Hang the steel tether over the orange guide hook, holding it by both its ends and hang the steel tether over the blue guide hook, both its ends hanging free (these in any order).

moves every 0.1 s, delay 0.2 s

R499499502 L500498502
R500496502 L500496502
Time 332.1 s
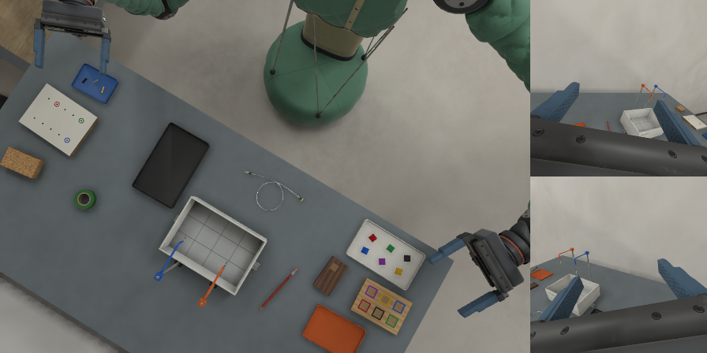C585 R400686323494507400403477505110e415797427 L588683212414507449449492585110e719743310

R500489502e500491498 L500489502e497492496
R499481501e501482498 L499480502e497483496
R499475502e501477498 L500473502e497477497
R500477502e501478499 L500475502e497478497
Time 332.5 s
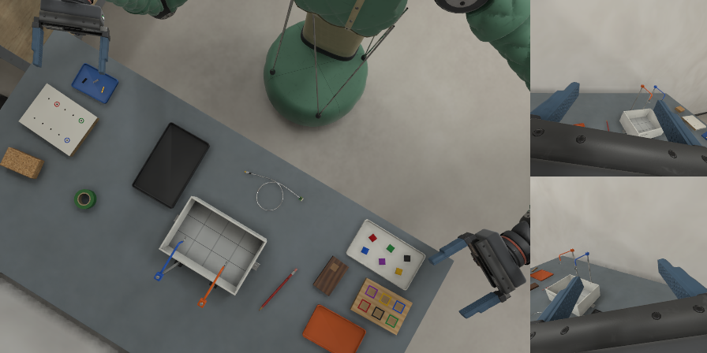C585 R400682323494507400403477505110e414793427 L588679212414507449449492585110e719739309

R500482502e503482500 L500481502e497483498
R499489501e503489500 L499489502e497490498
hold
hold
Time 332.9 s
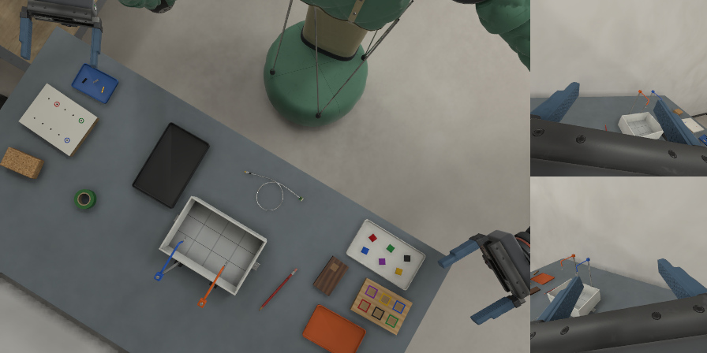C585 R400675323494507400403477505110e415785427 L588671212414507449449492585110e719731310

hold
hold
R504503500501499500493 L497502504500501499493
R509509497502499500487 L494509507500501497487
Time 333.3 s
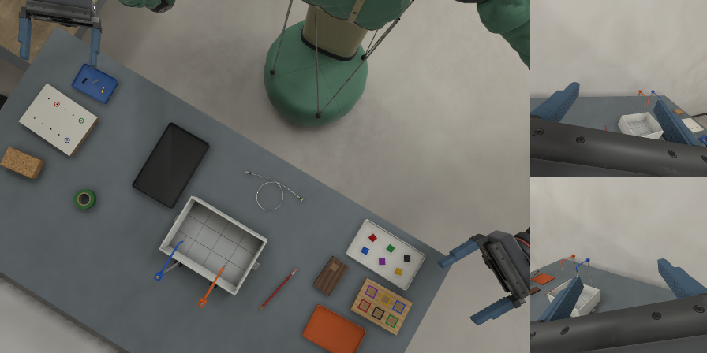C585 R400675323494507400403477505110e415786427 L588672212414507449449492585110e719731310

R517519493505497500500 L488519511501503495500
R524527489507496500493 L482527514501504493493
R530535485509495500500 L477534517502505492500
R534539482510495500493e509509501 L475539519502505490493
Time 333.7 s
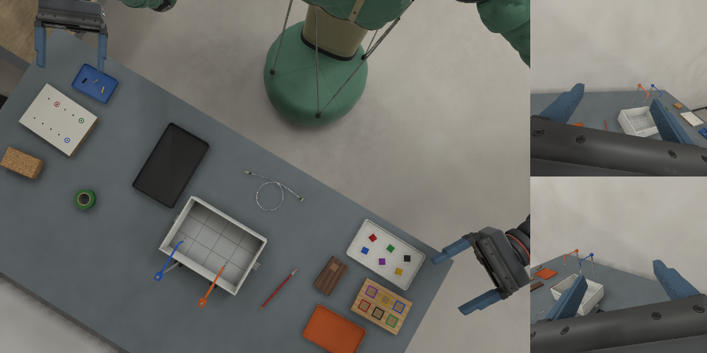C585 R407683319497514401403476499090e416787429 L584679216413513452451494587090e719731310

R537542481511494500500 L473543521502506489500
R539543481511493500493 L473544522502507489493
R537541483511494500500 L474542521503506490500
R537541483511494500493e508506496 L474542521503506490494
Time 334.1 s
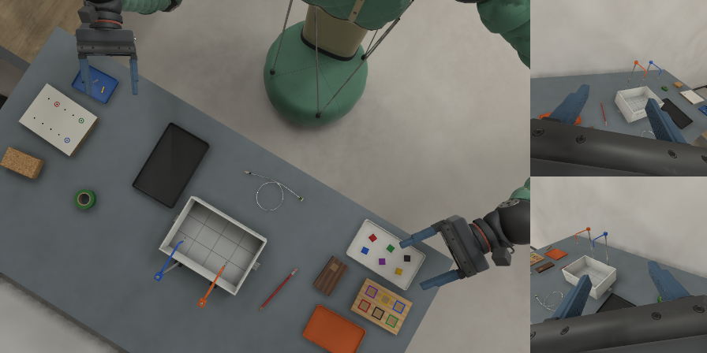C585 R422700311505528404403477488076e420790430 L573697223412527460458498591076e718732308

R537542482511494500500e509506493 L473543522502506489500
R537542482511494499494e508506491 L474542521502506489493
R536542483511494499500e507506490 L474542520502506489500
R536541483511493500493e508505488 L474542520502506490493
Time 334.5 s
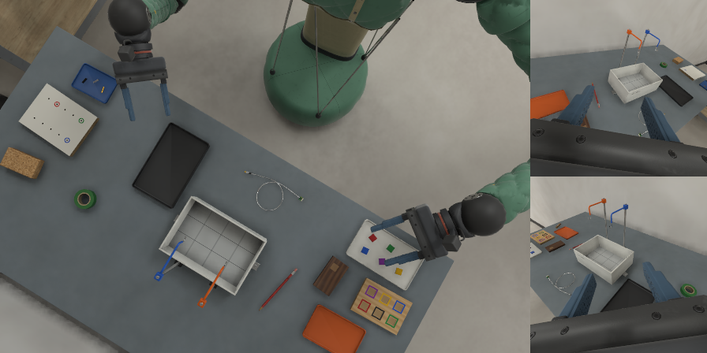C585 R438718302513543411405480477063e423793429 L562716231415541468466501594063e713736305

R537542483511493500500e509505486 L474543521503506489500
R537540483510494500493e510505485 L475542521503506489493
R538541483511494500500e511506482 L474543522502506489500
R537540483511494500493e512505480 L474542521502507490494
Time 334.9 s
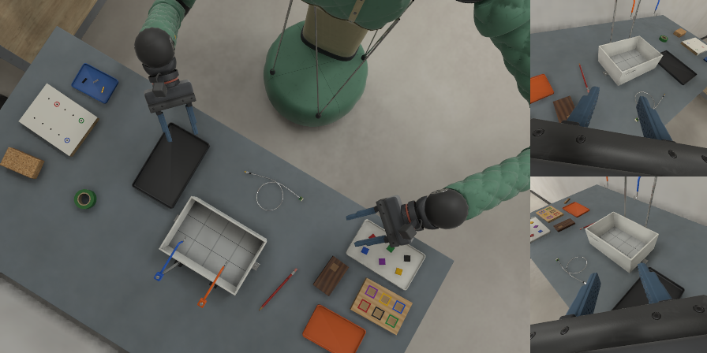C585 R453736295520556420407485466049e427796425 L552734239419555477474502597049e705743300

R536540483511494500500e513506480 L475542520502506490500
R538542483511494500494e514506479 L475542521502506489493
R537541483511494500500e515506478 L475542521503506489500
R536539484510494500500e515506477 L475541520503506489500
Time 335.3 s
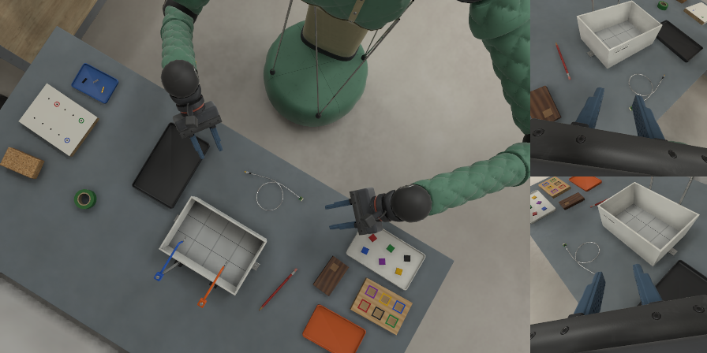C585 R468753287527568432411491456036e432798417 L541752247427567486483502599036e695751296

R533536485510494499500e515505478 L477539519502505490500
R528531488508495499500e514504481 L481531517501505492500
R520521492506497500500 L487521512501503494500
R513513496504498500500 L491513508501502496500
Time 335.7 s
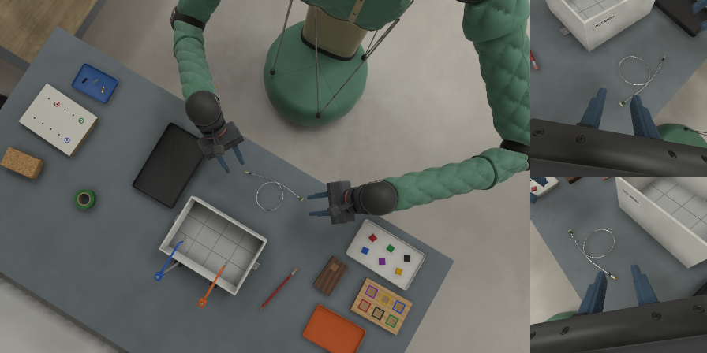C585 R482769280532576444414498448036e438800409 L532769254436576494491501600036e684759293

R506505498 L496506505
hold
hold
hold
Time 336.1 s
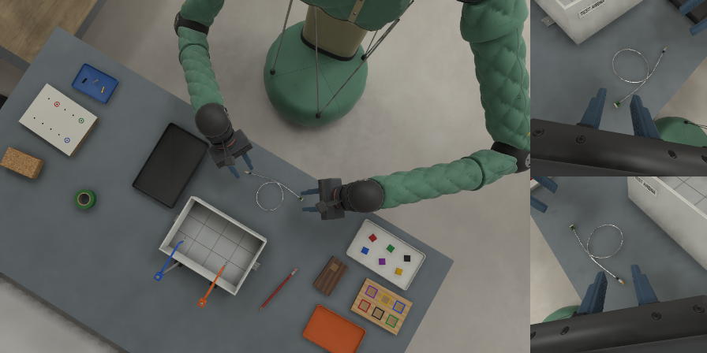C585 R486773278533578447415500447036e440801407 L530773256438579495493500600036e681760292

hold
L499498501
R499497502 L499497502
L499497502
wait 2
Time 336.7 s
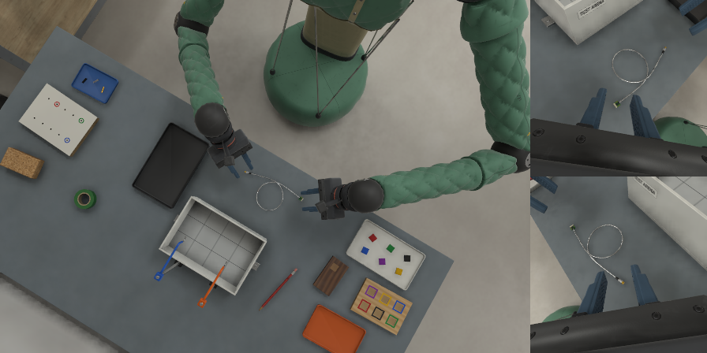C585 R486772278533578447415500447036e440801407 L530772256438579495493500600036e681760292

R500502501500500500488 L499502501500500500490
R501506501 L499506502
R502513501 L498513503500499500500
R503519501500499500500 L498518504500498500500
R504525501e508506510 L498524504500498500500
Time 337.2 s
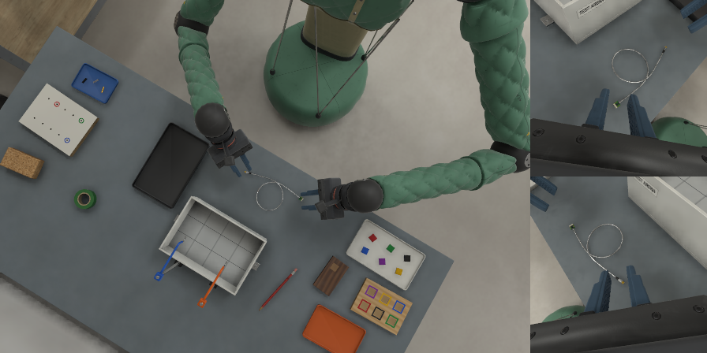C585 R486774278533578448415500447024e440801409 L529774257438579495493500600026e681761293

R504526501e509507511 L497526503500498500500
R504525501e508506510 L497526503499498500500
R502521501499500501500e506505508 L498521503499498500500
R501516501 L499515502
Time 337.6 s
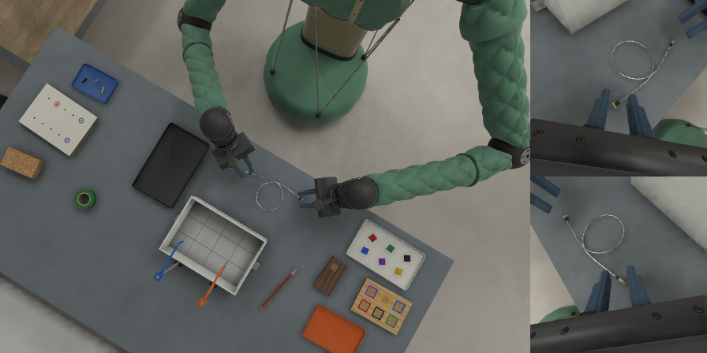C585 R488785278534579448416500446024e443804414 L528785258438579494490500599026e681766297

R500510501 L500511502
R500506501 L500506501
R500503501
L499500501
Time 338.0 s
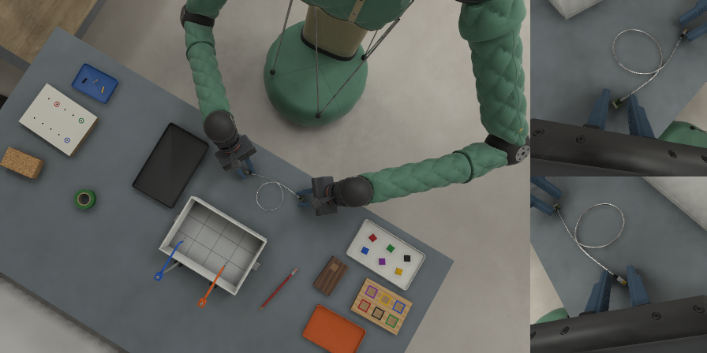C585 R488791278533579448416499446024e444805416 L528791258438578493488500599026e681768299

hold
R499499501500500500476 L499499501500500500474
hold
hold
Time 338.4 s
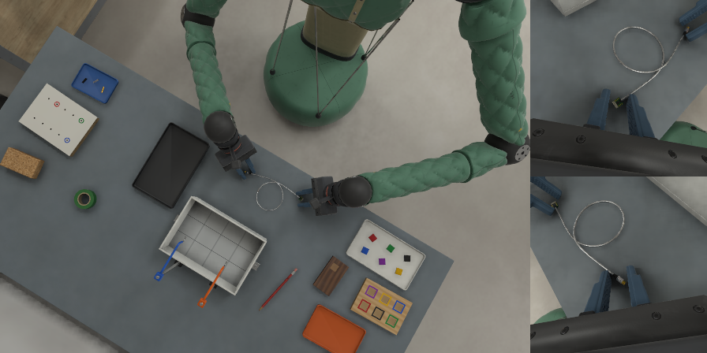C585 R488792278533579448416499446020e444805417 L528792258438578493488500599022e681768299

R500499501
L500499501
hold
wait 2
R500494501 L500494501
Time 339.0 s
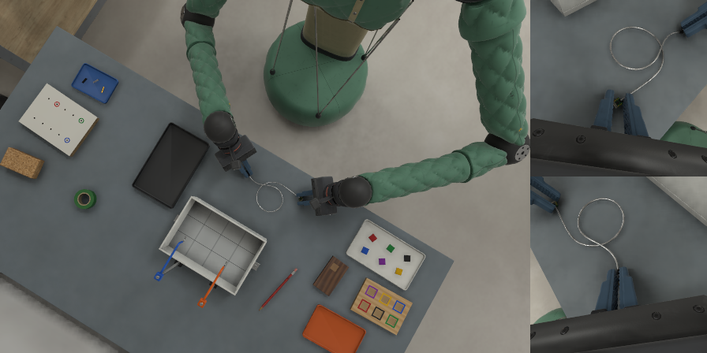C585 R488792278533579448416499446005e444805417 L528792258438578493488500599016e681768299

R499487501 L500488501
R498476501 L499476499500499500500
R495466501500501500500e496494482 L498466498500498500500
R491455499500503499500 L498455495500497500500
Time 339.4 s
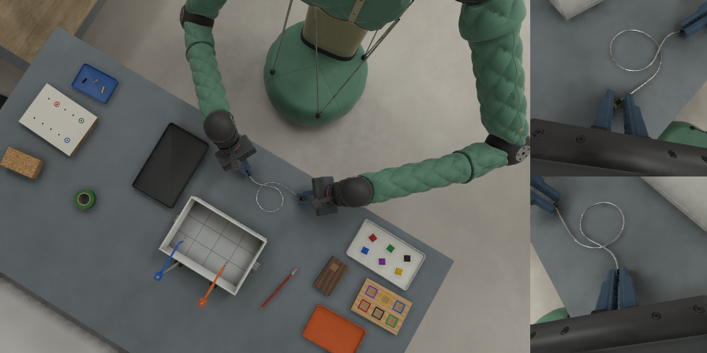C585 R488787278533579448416499446005e443804414 L528787258438578492488500599016e681767297

R488450499500504499500 L498450492500496500500
R484446498499505500500e489486470 L497446489500494501500
R481446497499506500500e490485469 L496445488500493501500
R480443497499506500500e490483466 L497442486499492501500
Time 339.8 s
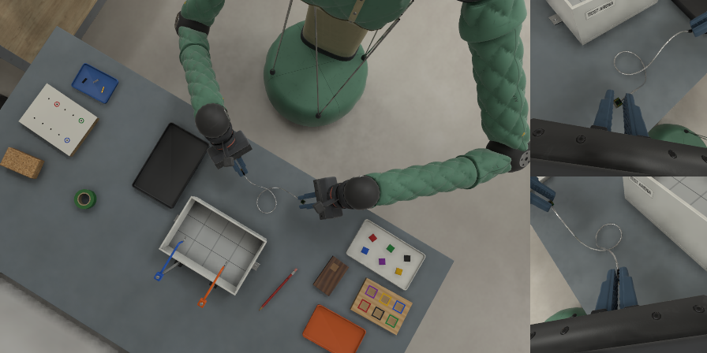C585 R483768277530578446413499451005e439800405 L527768254439578489482500598016e678762291

R480443497499506500500e484478467 L497444486499493501500
R478447497499506499500e468468473 L496447485500493501500
R474451496499506499500e466466478 L495451482500493501500
R467458495499507500500 L493457477499493501500
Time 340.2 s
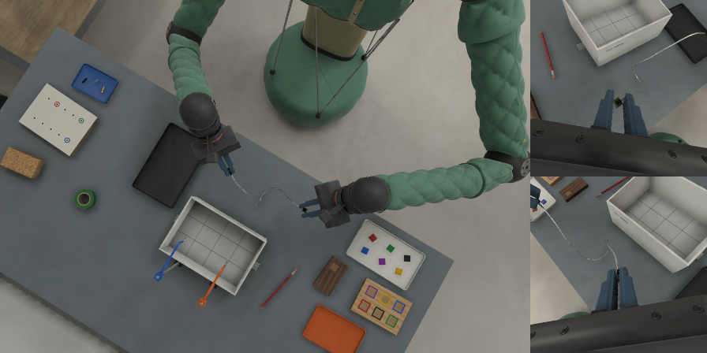C585 R475746275526577442409499459005e431790393 L526746248439577482472500596016e671755282

R463464493499507500500e472471489 L492464471499492501500
R459472491499506500500e465468498 L491472467499492501500
R454475490499506499500e470471501 L490475463499492501500
R452478491499506499500e481479499 L489477463499493501500
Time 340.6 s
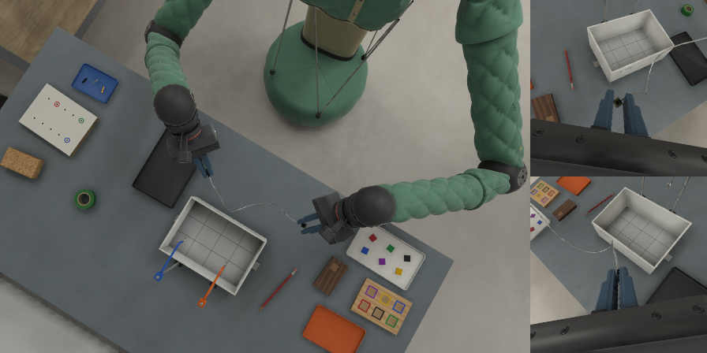C585 R460731272520577439406499467005e418777389 L523731236440576475461500592016e663750275

R453478491499507500500e487483496 L490477463499493501500
R453477491499507500500e487483495 L491478463499493501500
R453477490499507500500e488483494 L491477462499492501500
R458480491499506500500e490485494 L491480466499493500500
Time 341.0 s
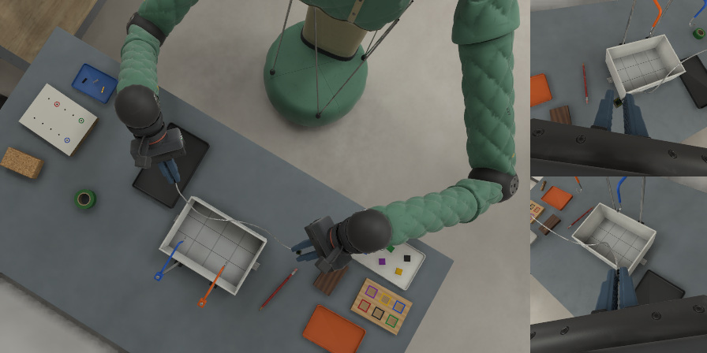C585 R440722267515576437403500476005e410769388 L519722220442575469452500588016e654745269

R464482493499505500500e492487494 L492482472499494500500
R474486496e495490495 L495487480499496501500
R484491498499502501500 L497491488499497501500
R493495499 L500495494
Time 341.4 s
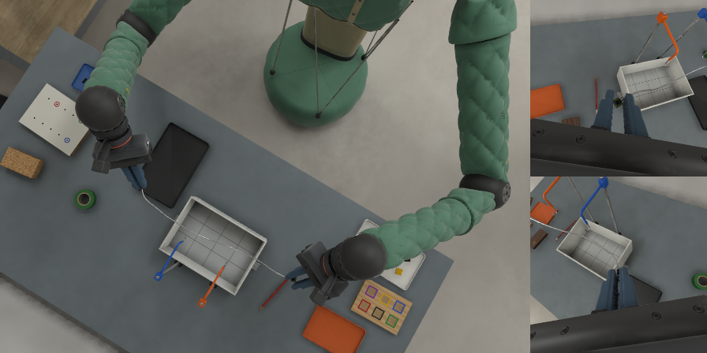C585 R425716264512576436402500482005e406763387 L515716207444575464445500584016e646741265

R499497500500501500500
hold
hold
hold
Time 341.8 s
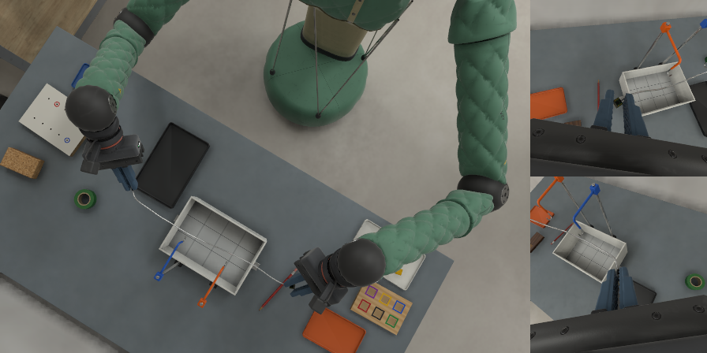C585 R423715264510575435401500484005e406762387 L515715206445574462444500583016e645740264

hold
hold
R502498501 L502498501
hold
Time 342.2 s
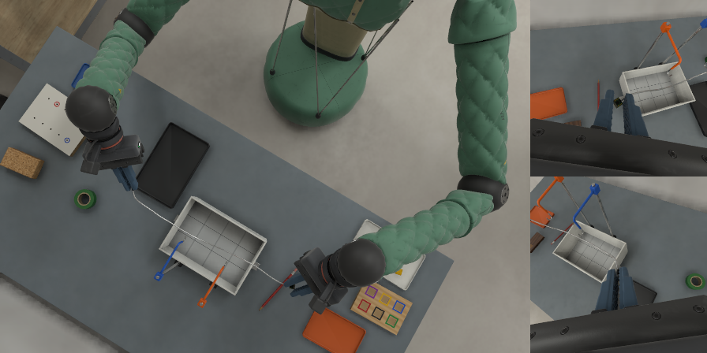C585 R423715264510575435401500484005e406762387 L515715206445574463444500583016e645740264

hold
hold
R500498500 L499498499
R499498498 L497498497
R497499495 L495499493
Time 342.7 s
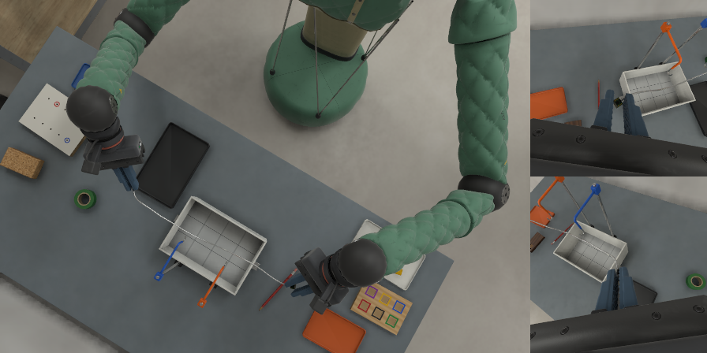C585 R424715264510575435401500484005e406762387 L515715205445574463444500583016e645740264

R495499493 L493499489
R494499491 L491499485
R493498489 L489498483
R493499489 L489499483501500500500
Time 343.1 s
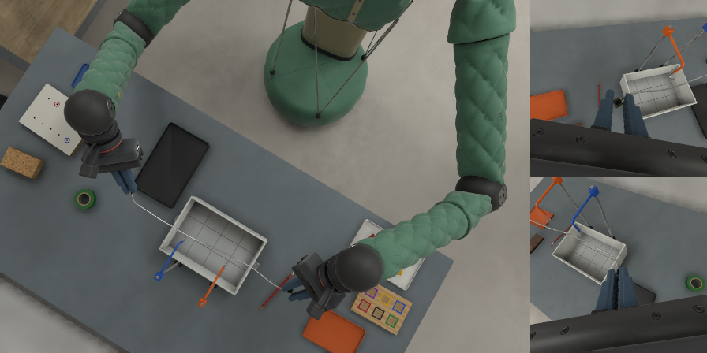C585 R422715261511575435401500484005e406761385 L513715201445575463444500583016e642739263

R493499490 L490499483
R495499491500501500500 L492498486
R496499493e505500490 L493499489
R498502496 L496502493
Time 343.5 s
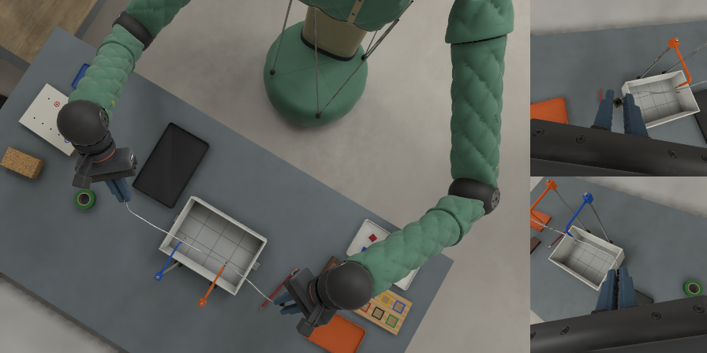C585 R419715256511576435401500484005e406759382 L508715194445575464444499583016e636737261

R500506498 L498506497
R501510500 L499510501
R502513501 L500513502
R502516501 L501516503
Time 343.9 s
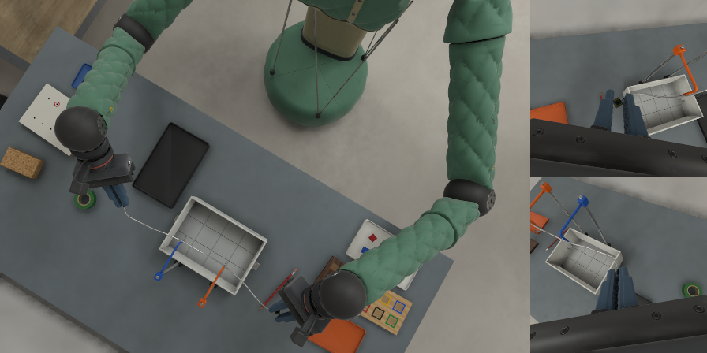C585 R418717254510576435401500485005e407761382 L506717191445575463444500583016e635738261

R502519500 L501519505500499500500
R502523499500501500500 L501523507
R502527498500502500500e510515505 L502528510500498500500e501520510
R503532496499503500500e513518505 L503532512500497500500
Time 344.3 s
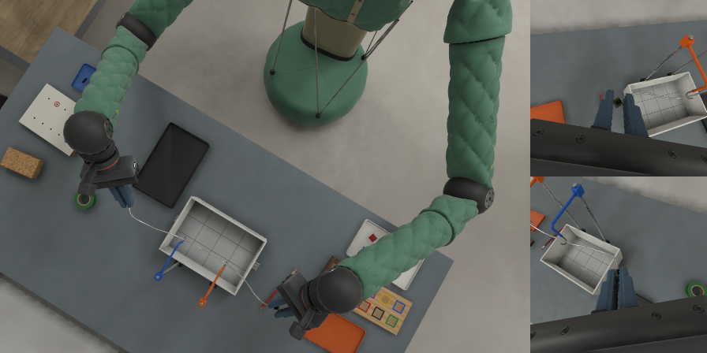C585 R418725254510576435401500485005e408765386 L506725192445575463444500583016e637742263

R504534494499504501500e514518505 L501535514500496500500
R508535493500504501500e514517503 L497535514500496500500
R512536492500504500500 L492536515500496500500
R516537490500504500500 L487536514500496500500
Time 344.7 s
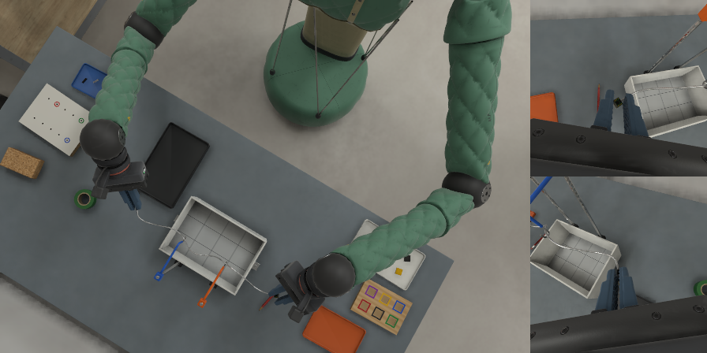C585 R419739251507575435401499489005e413772389 L506739197447575461440499580016e640751269

R518535489500505500500 L483534513500496500500
R522531488500504500500 L479532514500496500500
R524526487499504500500e522515490 L477526515499496500500
R526522486500503500500e523514486 L475522517500497500500
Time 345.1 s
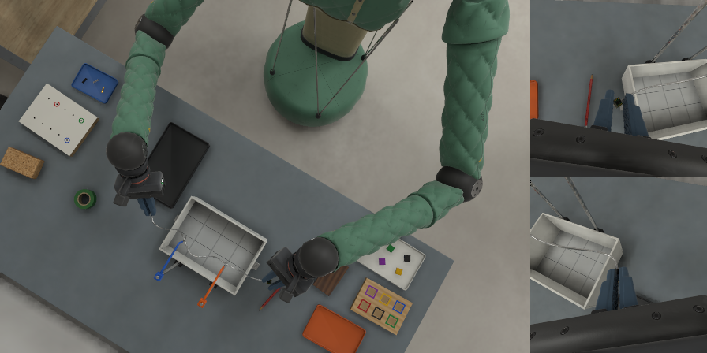C585 R426754247503576435400500495005e419779390 L500754202449575458436499576016e636759272

R528518485500503500500 L473517517500497500500
R526514485500503500500 L475514516500497500500
R523512487 L478511515
R516507492500502500500 L485507511500499500500
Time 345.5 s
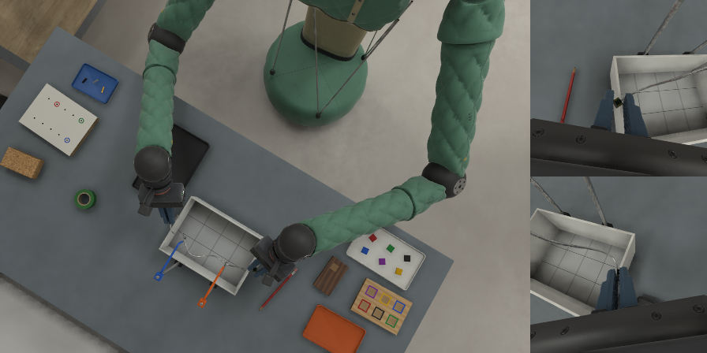C585 R437764240500576434400500500005e427784385 L489763209451575455432499573016e627764275

R511504496 L491504507500499500500
R505501498 L496501504
hold
hold
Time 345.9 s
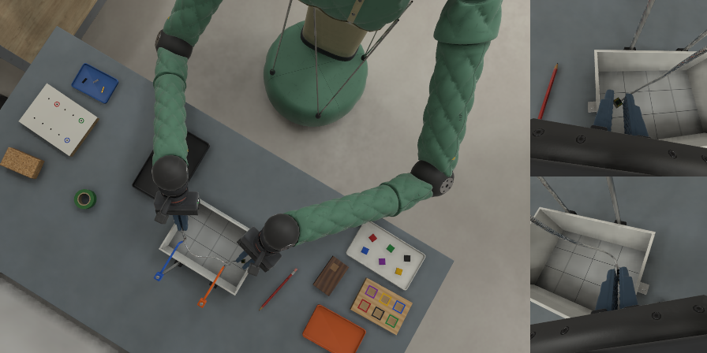C585 R443767237499576435400500502005e430785383 L484767212452575454431500572016e623766276

hold
R501498501499500500531 L501499500500500500521
hold
hold
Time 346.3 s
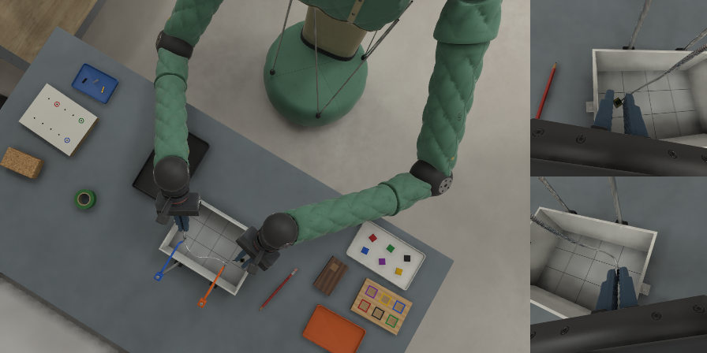C585 R443767237499575434400500502005e430785383 L483767212452575454431500572022e623766276

R500498501
hold
hold
R500497504 L503497503
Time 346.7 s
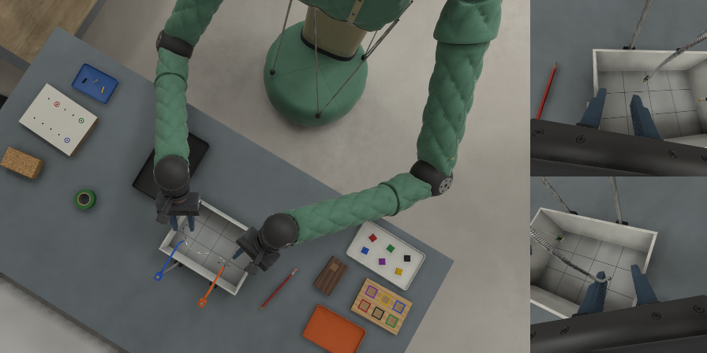C585 R443767237499575434400500502036e430785383 L484767212452575454431500572037e623766276

R499494509 L507493505
R498488518 L514488510
R496481528e493500512 L523482515
R495476538e489499517 L531476519
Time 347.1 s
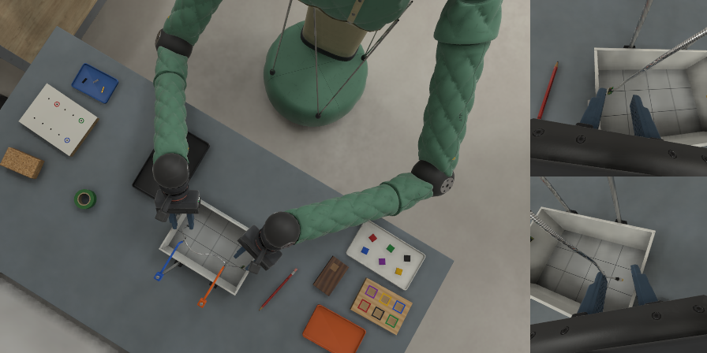C585 R442765240499575434400500502036e429785386 L486765214452575454431499572037e626766276

R495471546e486498522 L537471523
R493471547e484497522 L538470523
R494474543e486497520 L535473522
R495479533e489496514 L527479517500500500500
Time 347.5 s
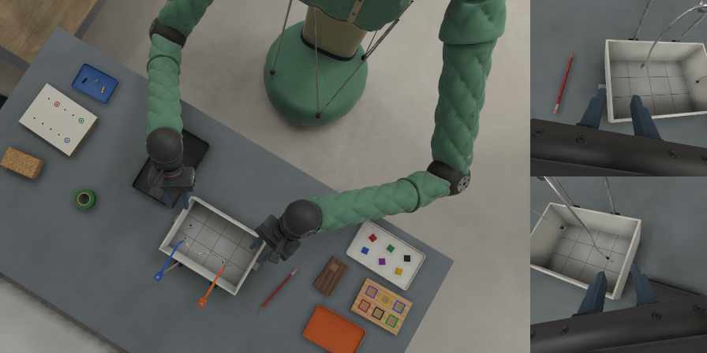C585 R440754257498575434400500502036e423785396 L500755223452575454431500572037e639764276

R496485522e493496509 L518486511
R498492513e497498503 L511492506
hold
hold
